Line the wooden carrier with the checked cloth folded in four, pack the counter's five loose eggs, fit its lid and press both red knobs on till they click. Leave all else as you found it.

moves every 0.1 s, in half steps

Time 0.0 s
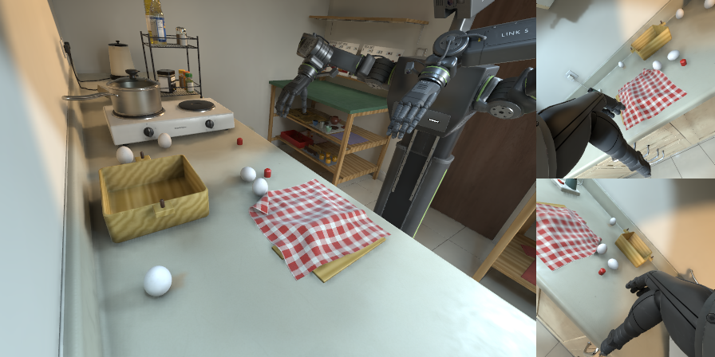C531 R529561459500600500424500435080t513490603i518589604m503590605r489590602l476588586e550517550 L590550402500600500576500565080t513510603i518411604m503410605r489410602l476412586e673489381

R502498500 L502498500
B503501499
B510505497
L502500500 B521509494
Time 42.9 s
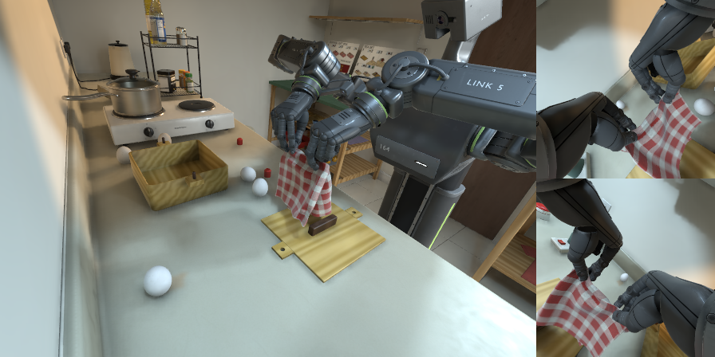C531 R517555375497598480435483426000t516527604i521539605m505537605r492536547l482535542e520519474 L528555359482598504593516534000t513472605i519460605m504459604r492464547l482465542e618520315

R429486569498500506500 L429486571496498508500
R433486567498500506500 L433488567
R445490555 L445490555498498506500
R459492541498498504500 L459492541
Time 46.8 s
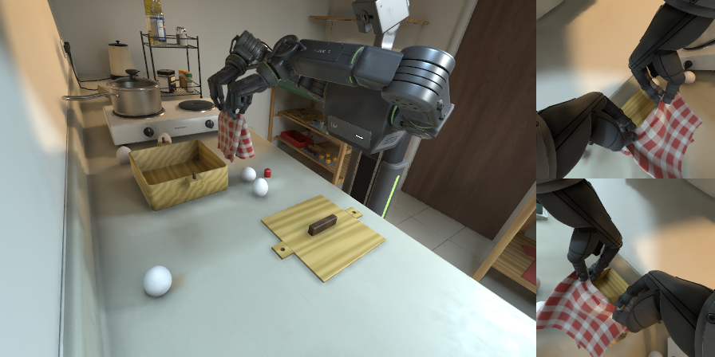C531 R474553432494597478435479427000t516527604i521539605m505537605r492536547l482535542e492525535 L485552417477597502592521533000t513472605i519460605m504459604r492464547l482465542e573517371

hold
hold
hold
hold
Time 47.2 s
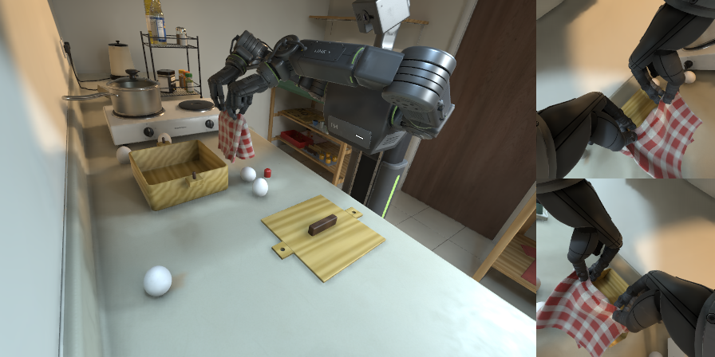C531 R474553432494597478435479427000t516527604i521539605m505537605r492536547l482535542e492525535 L485552416477597502592521533000t513472605i519460605m504459604r492464547l482465542e573517371

hold
hold
hold
hold
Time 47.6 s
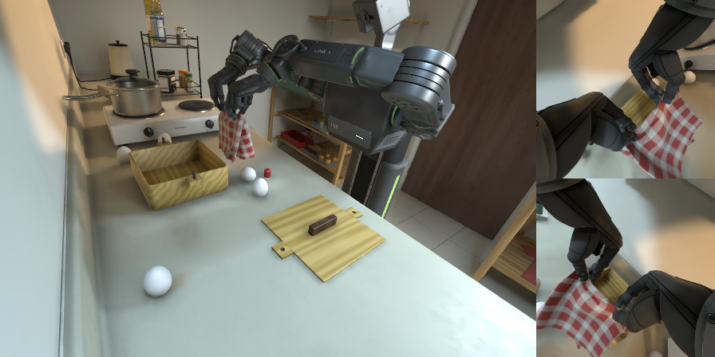C531 R474553432494597478435479427000t516527604i521539605m505537605r492536547l482535542e492525535 L485552416477597502592521533000t513472605i519460605m504459604r492464547l482465542e573517371

hold
hold
R488508492 L490508492
R472516484502498498500 L474518484502498498500
R452530473 L452530473
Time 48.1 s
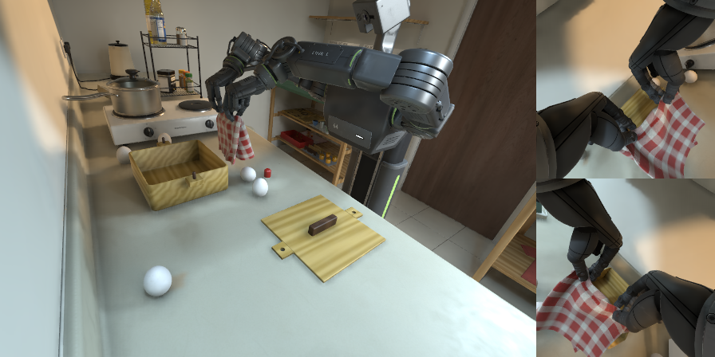C531 R471554431495597478436480426000t516527604i521539605m505537605r492536547l482535542e491526533 L482554415478598503592520534000t513472605i519460605m504459604r492464547l482465542e572518371

R437538465504498496500 L437540465502498496500
R433544459 L431546461502498498500
R431546457502498498500 L433548459502498498500
R437550457e485520446 L437550459502498500500e468538516
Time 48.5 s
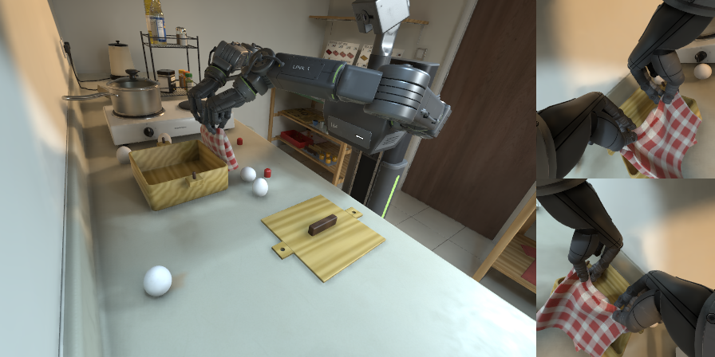C531 R460562424497598480436483425000t516526604i521539605m505537605r492536547l482535542e489529526 L471562408480598504592517535000t513472605i519460605m504459604r492464547l482465542e566524373

R441552459 L441552457e468538516
R443554459 L443554457e468540518
R443554459 L445556459e468542520
R447556461 L447558461
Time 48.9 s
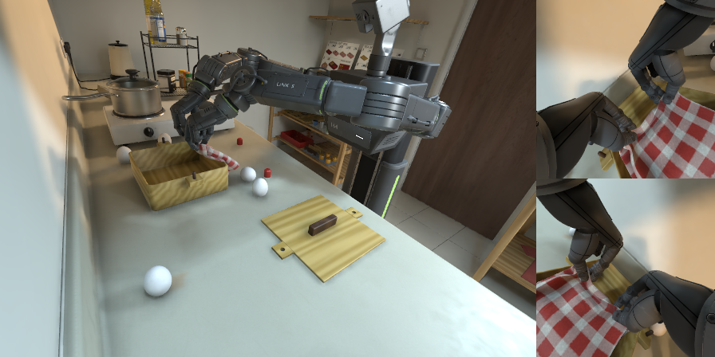C531 R449571417497598480436483425000t516527604i521539605m505537605r492536547l482535542e487533517 L461571402481598504592517535000t513472605i519460605m504459604r492464547l482465542e561530376

R451556463 L451558463
R456558467 L455556465
R458558467 L460556469
R462556471 L462556471
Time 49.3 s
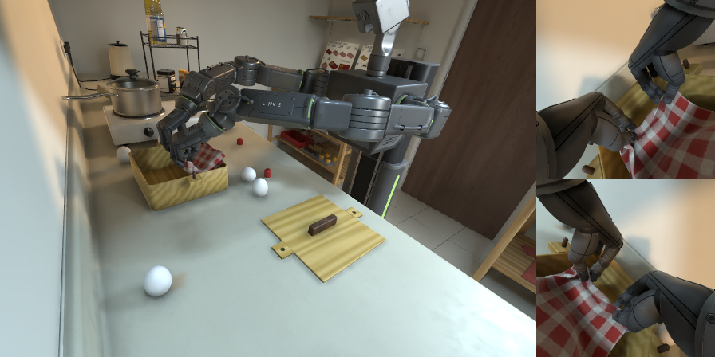C531 R441581411497598480436483425000t516526604i521539605m505537605r492536547l482535542e486538509 L453581396481598504592517535000t513472605i519460605m504459604r492464547l482465542e556537380

R464552473 L464554473
R466548475 L468548474
R470544476 L470542476
R474538478 L474538478
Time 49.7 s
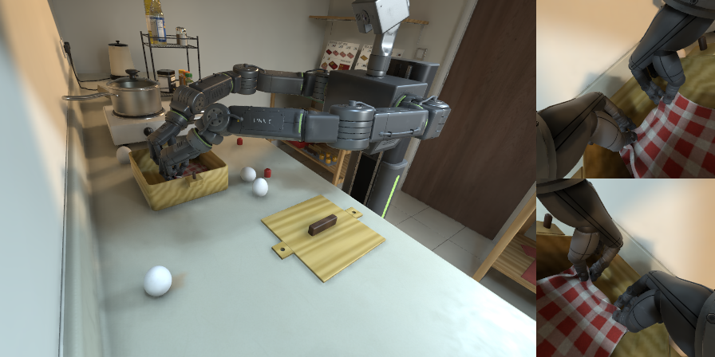C531 R435590407497598480436483425000t516526604i521539605m505537605r492536547l482535542e486545501 L446590391481598504592517535000t513472605i519460605m504459604r492464547l482465542e552545385

R480530482 L480532482
R488520488 L488520488
hold
hold
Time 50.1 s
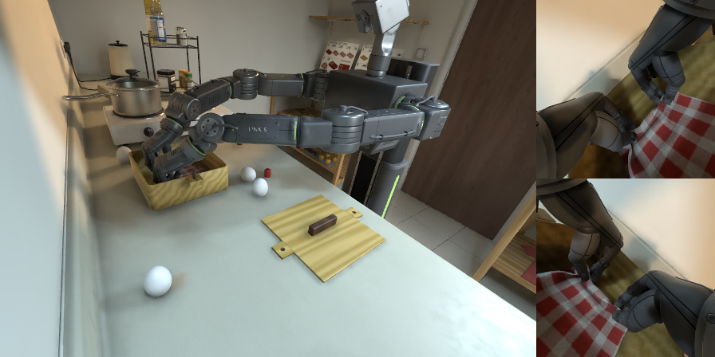C531 R432593405497598480436483425000t516526604i521539605m505537605r492536547l482535542e487548496 L443593389480598504592517535000t513472605i519460605m504459604r492464547l482465542e550549390

hold
hold
R502500500t499517494i496493497m500495496r500500501l500500501 L504502500t501480493i498507497m501505497r500500501l500500501
Rt498501500i500508502m501513502r500500503l500500502 Lt500498499i502490502m502489501
Rt497482501i501528502m502530502r500498506l501498506 Lt499519501i502470502m501474502r500501504l501501504
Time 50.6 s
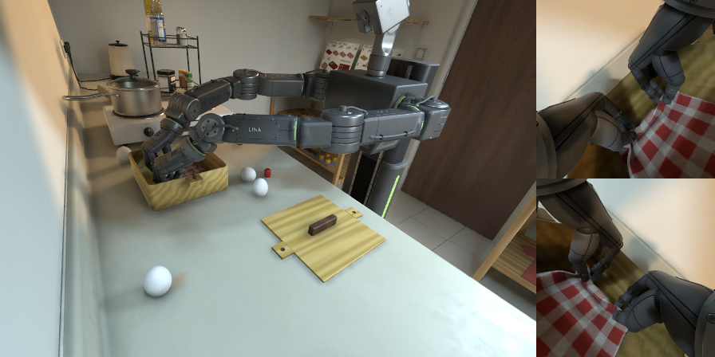C531 R432593405497598480436483425000t515527604i520541605m503539605r492536548l482535543e487548496 L443593389480598504592517536001t514471604i520458606m505457605r492464548l482465543e549549390

R504500502t497474501i500535501m502536501r500498507l500499504 Lt499528500i501467501m500471501r500502504l501502504
Rt498475500i499528499m502525499 Lt499527500i499473499m500474500r500501504
Rt499487499i498515498m500515498r500499503l500500501 L506496500t500514499i498486498
Rl500500501 L506482500i499495498m500493499r500500502l500500501
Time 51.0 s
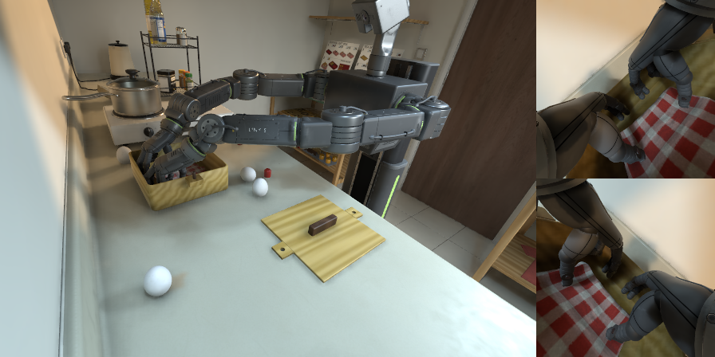C531 R432594405497598480436482425058t513503604i520575606m505574605r492534555l482533547e487548496 L443594389480598504592517535060t513497605i520424606m506425606r492465552l482467547e549549390

R504496500t500497500r500500501 L506462500498498502500l500500501
R504480500500504502500m500502500l500500501 L506434498496496504500r500500502l500500501
R504458500500506502500l500500501e502472496 L510414490494494506500l500500501e506452490
R500428504500512506500 L518402474494492508500l500500501
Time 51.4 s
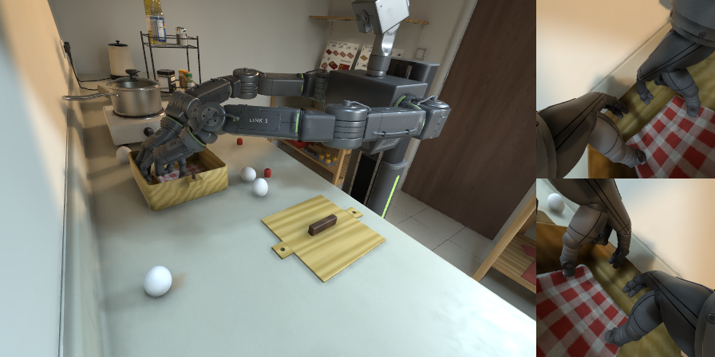C531 R432591405496598480435482426064t512500604i520577605m505577605r492534556l482533549e487547496 L444585389478598502591519537063t513499605i520423605m505423605r492465554l482467548e550544389

R496406510498516508500t500501500 L529404452492492510500r500501501l500500501
R482398522498524512500l501500501 L541424423490490512500l500500501
R467404537498530514500 L549448403488488514500
R447428553498536516500 L552474389486486514500r500500501e557482431
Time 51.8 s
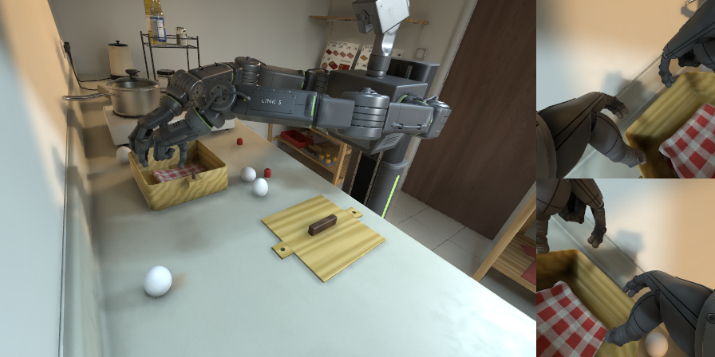C531 R429576408488597480428478434063t513501604i520577605m505577605r492534556l482533550e487537499 L449571378472596495587528541063t513499605i520423605m505423605r492466555l482467549e557536380

R431452567496540518500 L554492383488486512500l501500501
R417474579496544520500 L556500381488488512500
R411490587496544520500e496500516 L556504379488488512500
R419512577496542518500e498510508 L556506379488488512500
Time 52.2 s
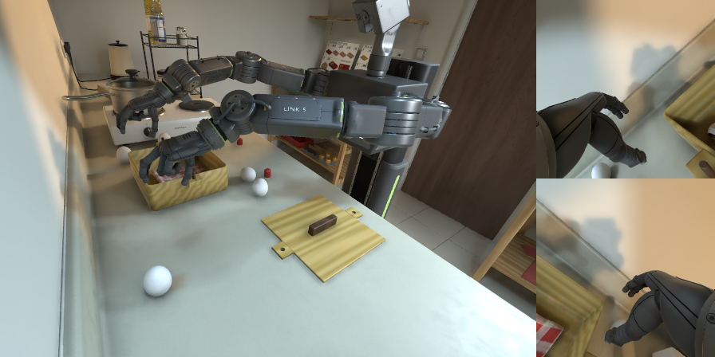C531 R415570420473595483417468454063t513501604i520577605m505577605r492534556l482533550e487534503 L457570358465593486581537545063t513499605i520423605m505423605r492466556l482467550e567536368

R435528563496536518500e498516502 L556506379488488512500
R461540539498528514500 L556506381488488512500
R482540520498520510500 L554506383488488512500
R496530508500512506500 L550508391488490512500e540518471
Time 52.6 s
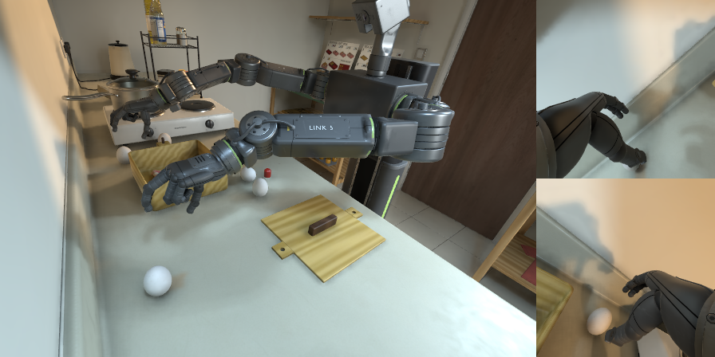C531 R406575429463592487413461470063t513501604i520577605m505577605r492534556l482533550e486537504 L466571337460589477575546547063t513499605i520423605m505423605r492466556l482467550e577538360

L545510405490490512500
L533518434492492508500
L519526464494494506500
L510520486
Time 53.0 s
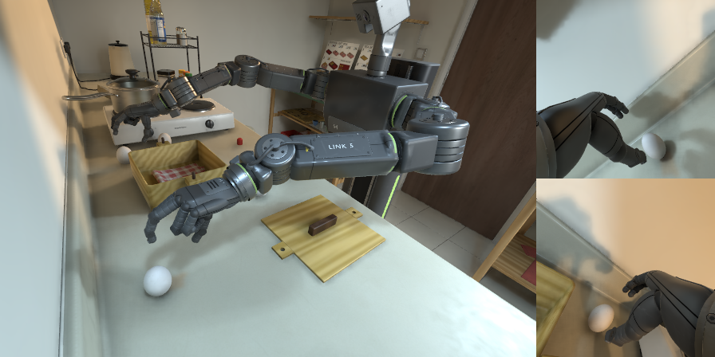C531 R406577429461591488413460472063t513501604i520577605m505577605r492534556l482533550e486538504 L472574324457585471570552548063t513499605i520423605m505423605r492466556l482467550e582541357

L504512498498498502500
hold
hold
hold
hold
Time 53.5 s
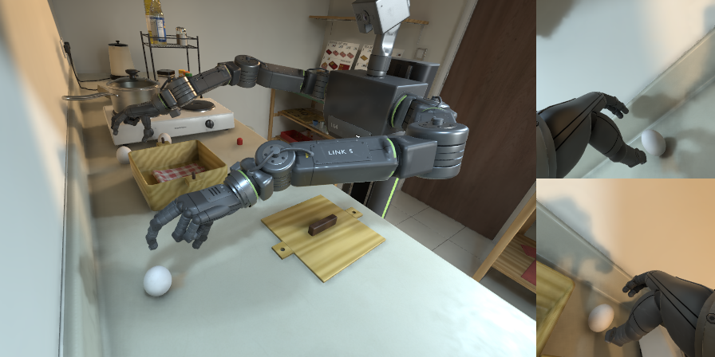C531 R406577429461591488413460472063t513501604i520577605m505577605r492534556l482533550e486538504 L472576323456585470569553549063t513499605i520423605m505423605r492466556l482467550e582543357

hold
R502498504 L500498504
hold
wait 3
R498514498t500502500i500499500m500499500 L496516498t500499500i500502500
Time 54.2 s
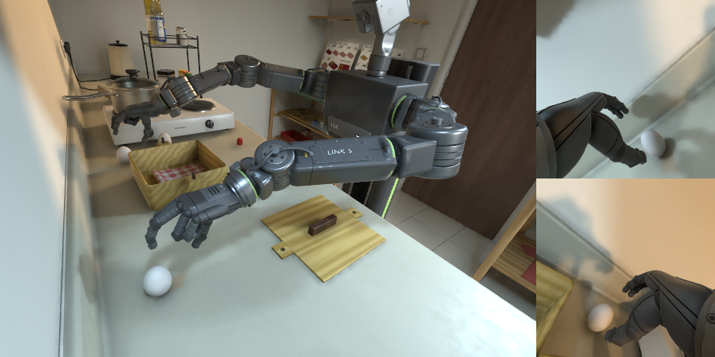C531 R406577429461591488413460472063t513501604i520577605m505577605r492534556l482533550e486538504 L471576323456585470569553549063t513499605i520423605m505423605r492466556l482467550e582543357

R494530494500498500500t500510500i500495500m500495500r500500499l500500499 L488532492t500493501i500505501m500503500r500500499l500500499
R488546492t500503500i500499500m500499500r500500499l500499500 L482550486t500498500i500504500m500502500l500501500
R486552490t500511500i500494500m500494500l500500499 L478554482t500496500i500503500m500502500
R484552492t500497500i500501500m500500501r500500501l500500501 L476556484t500488499i499506500m500506499r500500498l500500499
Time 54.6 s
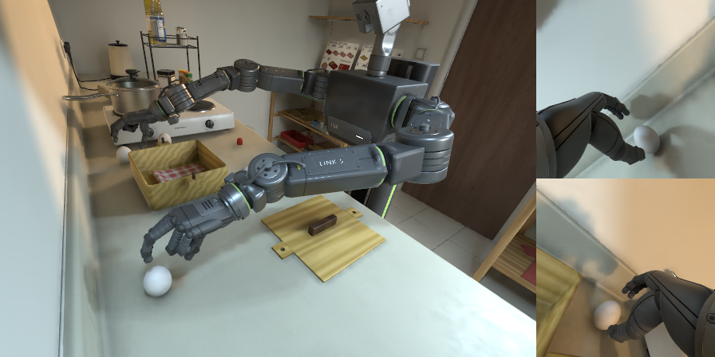C531 R404583428462592488413460471054t513507605i520574605m505574605r492534555l482533549e486542501 L469583321456585470570553549056t513495605i520428605m505425605r492466555l482468550e578547359

R484548492498500502500t500497500m501500500r500500501 L478550484t499500500i499500500m500501500r500500501l500499500
R486542496i500502500m500502500 L480544486t500502500i500498500m500501500r500500501
R488534496 L484536488t500506500l500500501
R494522500 L490524494
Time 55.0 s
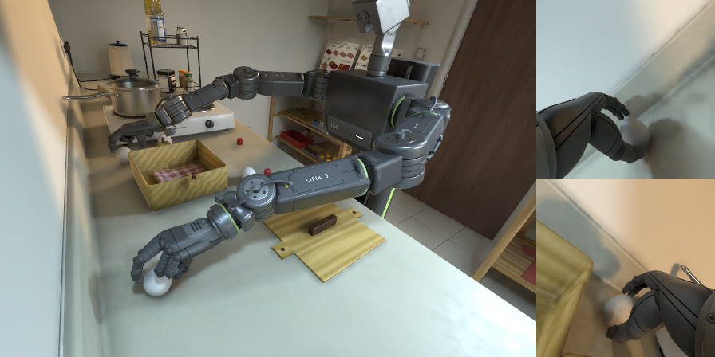C531 R401591426461591487413459471057t513505605i520574605m505574605r492534556l482533550e487548496 L464591318456585470570553549053t513493605i520427605m505427605r492466556l482467550e572553363

R498510500 L496510498
hold
hold
hold
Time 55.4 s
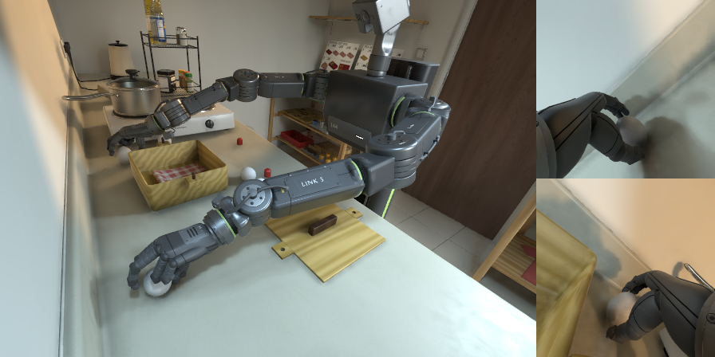C531 R400593426461591487413459471057t512505605i520574605m505574605r492534556l482533550e487549495 L463592318456585470569553549055t513494605i520427605m505427605r492466556l482467550e570554365

hold
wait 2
L506500504
hold
hold
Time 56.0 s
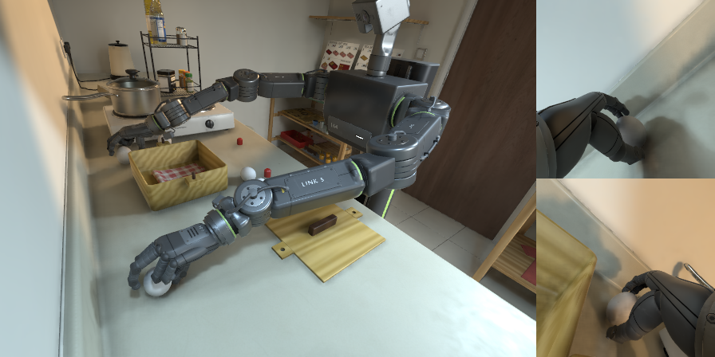C531 R400593426461591487413459471057t512505605i520574605m505574605r492534556l482533550e487549495 L464592318456585470569553549055t513494605i520427605m505427605r492466556l482467550e570554365

hold
R504500502t500503500i500497500m500497500 L504500502t500497500i500503500m500503500
R504502502t500505500i500495500m500495500 L504502504t500495500i500505500m500505500
Ri500495500m500495500 L504502504i500505500m500505500
Rt500504500i500495500m500495500 Lt500496500i500505500m500505500
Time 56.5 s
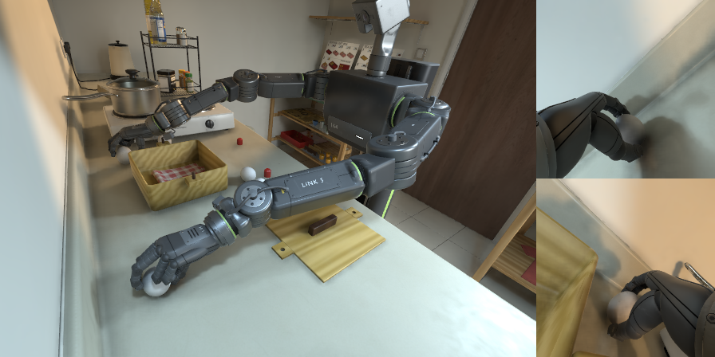C531 R400593426461591487413459471048t513509605i520569605m505570605r492534556l482533550e487549495 L464593318456585470569553549046t513490605i520431605m505432605r492466556l482467550e570554365

Rt500504500i500495500m500495500 Lt500496500i500505500m500505500
Rt500504500i500495500m500495500 Lt500496500i500505500m500505500
Rt500504500i500495500m500495500 Lt500501500i500501500m499500500
Rt500502500i500499500m500499500 Lt500493499i500502500m500502499r500500499l500500499
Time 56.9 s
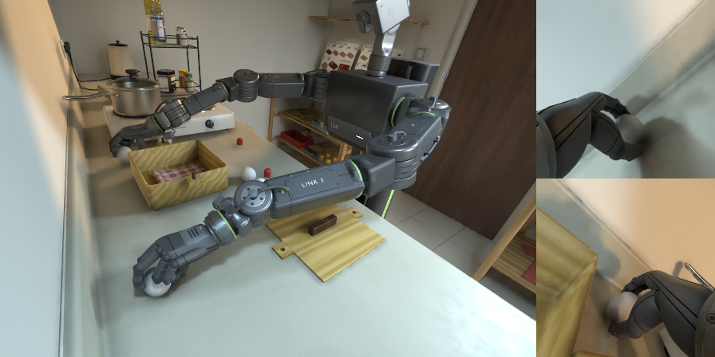C531 R400593426461591487413459471042t513510605i520565605m505565606r492534556l482533550e487549495 L464593318456585470569553549043t513490605i520434605m505434605r492466556l482467550e570554365

Rt501510499i499497500m500496499r500500498l500500499 Lt501485498i499505499m500505498r500500497l500500498
R504496502t501517497i499494499m500493498l500500498 L504496502t501481497i499508499m500508498l501500498
R504480502t501519497i499492499m500492498r500500497l501500498 L504482502m500508498l501500498
R504458502t501519496i499489498m500490497l501500498 L504464506500502500500t501481496i499510498m500510498r500500498l501499498
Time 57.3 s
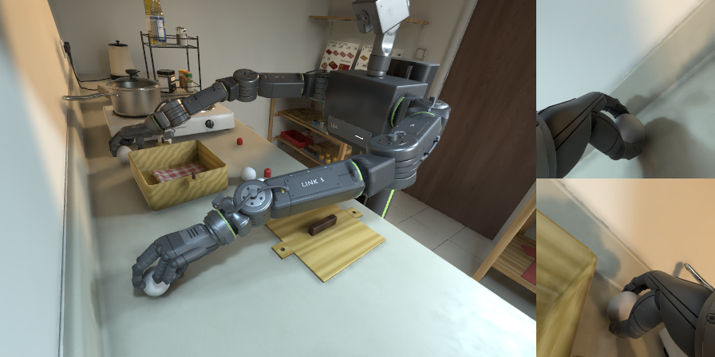C531 R400592426461591487413459471040t513512604i520565605m505565605r492534553l482533548e487549495 L464592318456585470569553549040t513487604i520435605m505435605r492466553l483467548e570554365

R508426502m500489497r500500498l501500498e502458500 L500452524500510500500r500500498e502468496
R514404502500502500500r500500498l500500498 L495448544500522500500i499510499r500500498l500500498e510460492
R532390498500504500500t501519497m500490498r500500498l500500498 L491456566500532500500r500500498l500500498
R554392493 L487462582500540500500
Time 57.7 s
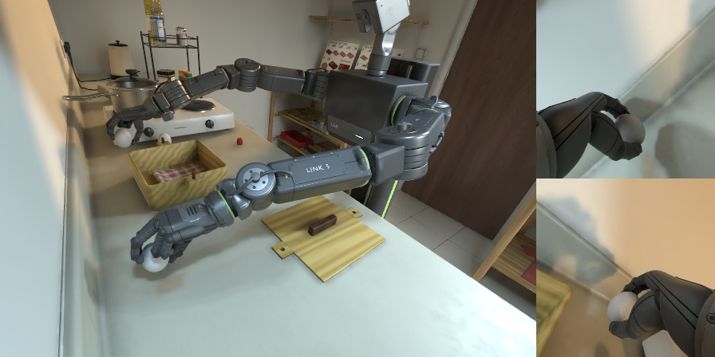C531 R403577426461591487413459473040t513512604i520564605m505564605r492534551l482533546e487540497 L462584325453585475575553539039t513487604i520435605m505436605r492466550l482466545e572548363

R586410487500504500500r500500498l500500498 L483468592500544500500r500500498l500500498
R610430482500506500500 L483470594500546500500
R628456478500506500500 L483470594500546500500e488464510
R632474476500506498500t501520496r500501498l500501499 L483470592500544500500t502481497r500499499l500499499
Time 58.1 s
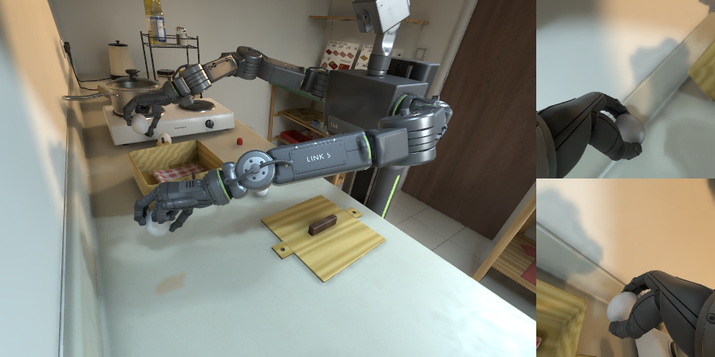C531 R420566422460591488412458475040t513512605i520564605m505564605r492533550l482533544e487531504 L458579340449585488583553519039t513488604i520435605m505436605r492466549l482467544e573541363

R628488478e506474504 L483470592500544500500
R620496478500504498500e508474496 L481470596502546500500
R590510485502504500500e506486490 L483468596502548502500r499499499l500499499
R558522491 L483468596502550502500
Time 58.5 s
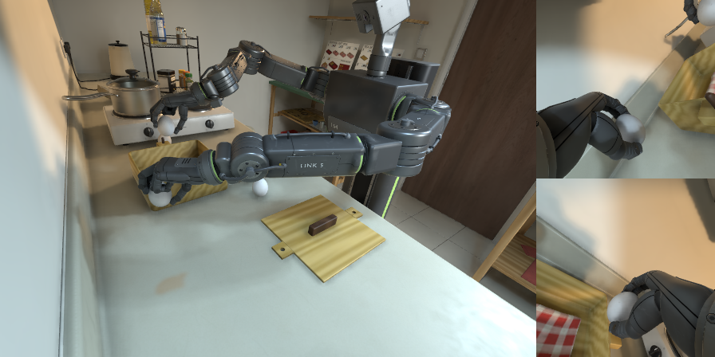C531 R438566419460591490412459477040t513512604i520564605m505564605r492534548l482534544e489526505 L454575356448585502585552497039t513488605i520435605m505436605r492465548l482465543e571546364

R528524496i499491499r499501499l500501499 L481468594500548502500
L479470592500548502500
L481472588500544502500
L485474580500540502500
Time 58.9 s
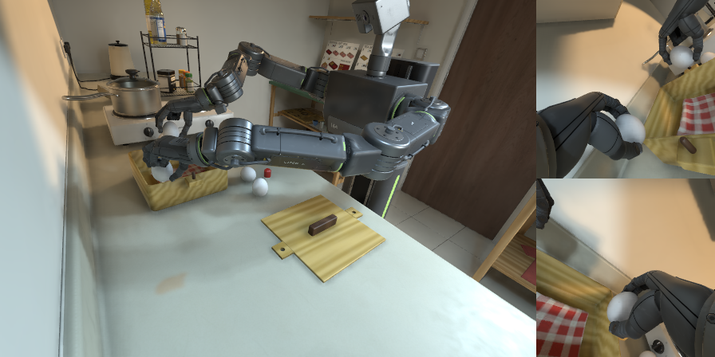C531 R440568419460591490412459478040t513512604i520564606m505564605r491535547l482535543e488527504 L450570371450585516581553474039t513488605i520435605m505436605r491465547l482465543e565551369

L489480562500530500500
L493484546500522500500
L496490526500512500500
hold
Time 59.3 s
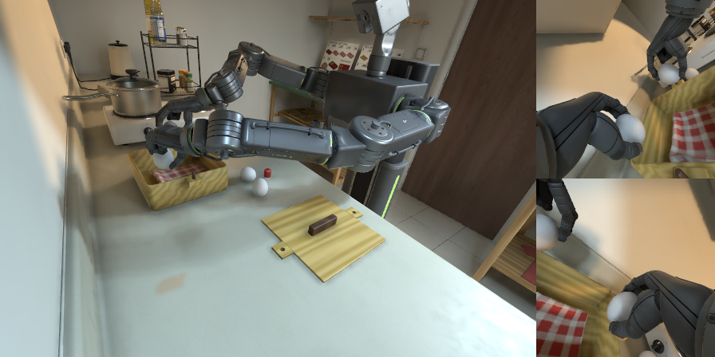C531 R440568419460591490412459478040t513512604i520564606m505564605r491535547l482535543e488527504 L448568379452585522577553464039t513488605i520435605m505436605r491465547l482465543e559551376

L504496504
hold
hold
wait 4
L506498500
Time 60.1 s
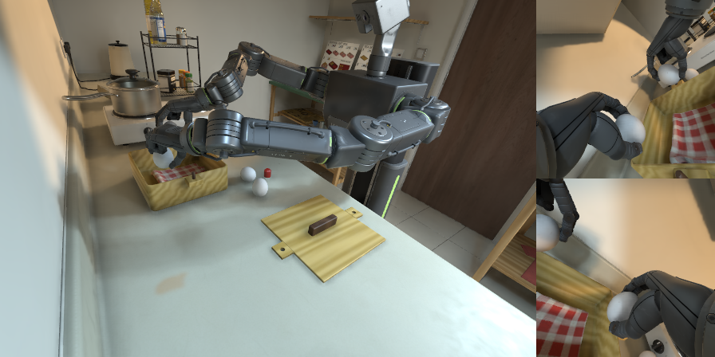C531 R440568419460591490412459478040t513512604i520564606m505564605r491535547l482535543e488527504 L448567379452585522577553464039t513488605i520435605m505436605r491465547l482465543e558550376

hold
hold
hold
R504504490
R504514476498502500500
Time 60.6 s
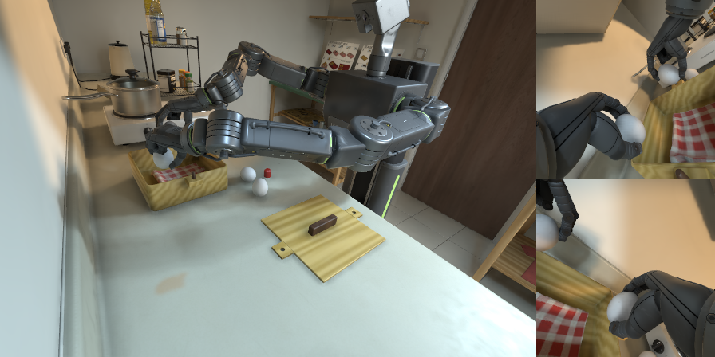C531 R440569419460591490412459478040t513512604i520564606m505564605r491535547l482535543e488527504 L449567379452585522577553464039t513488605i520435605m505436605r491465547l482465543e558550376

R503534460
R503552454
R501570462
R502580476e499542464
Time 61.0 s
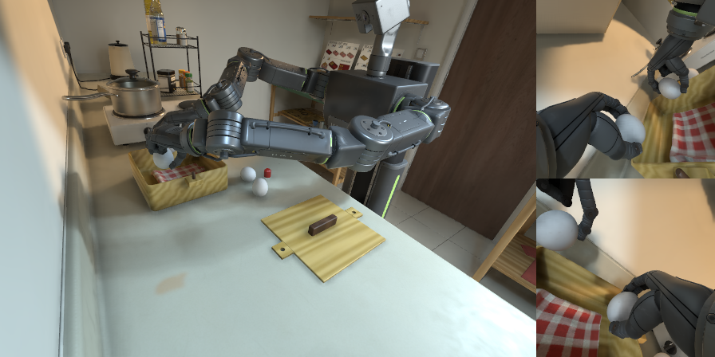C531 R440576412461591490411459479040t513512604i520564606m505564605r491535547l482535543e489532496 L449568379452585522577553464039t513488605i520435605m505436605r491465547l482465543e558550376

R502576490e500536476
R504564498
R504548502
R504534502
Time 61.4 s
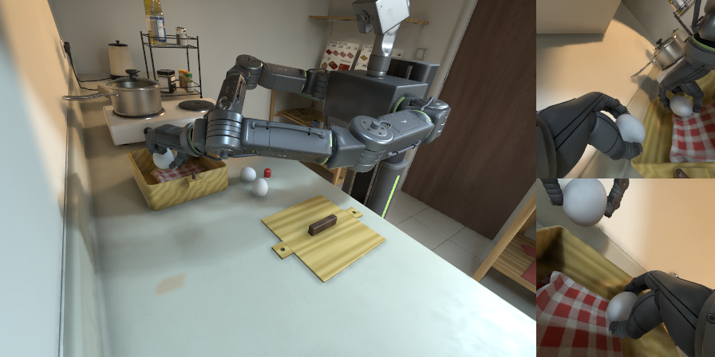C531 R440588410460591490411459479040t513512604i520564606m505564605r491535547l482535543e488538493 L449568379452585522577553464039t513488605i520435605m505436605r491465547l482465543e558550376

R502522502
hold
Lt501481496m500508498r500499499
hold
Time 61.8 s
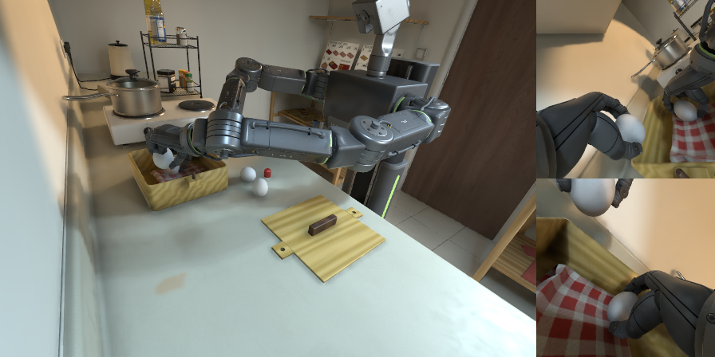C531 R440591410460591490411459479040t513512604i520564606m505564605r491535547l482535543e488539493 L449567379452585522577553464039t513488604i520435605m505436605r491464547l482465542e558550376

hold
R504500500t500510499i500495499m500495499 L502498508498496496500
Rt501500500i500499500m500499500 L500498514496492492500
Rt500499500i500501500m500501500 L494498524492484486500
R502498502t500499500i500502500m500502500 L490498530490478482500
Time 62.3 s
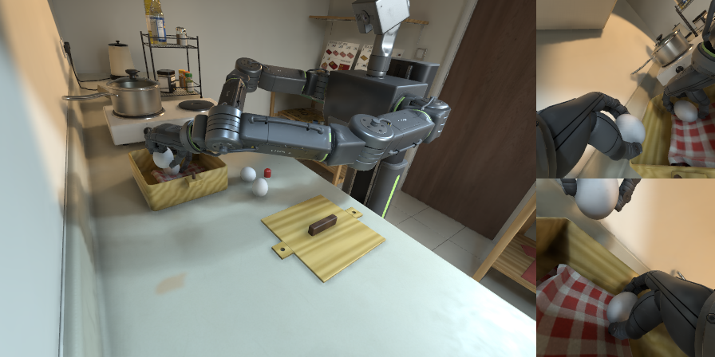C531 R440591410460591490411459479043t513510605i520565606m505565606r491535547l482535543e488539493 L448568380455587519580549467039t513488604i520435605m505436605r491464547l482465542e558549376

R502484502t500499500i500503500m500503500 L487498536486474478500e486450524
R502468504t500498500i500503500m500503500 L485498538486470476500
R506446508502496496500t500493500i500508500m500508500r500499503l500498502 L487498536486470476500
R510434516504492492500t500492500i500510500m500510500l500499502 L488498532486472480500
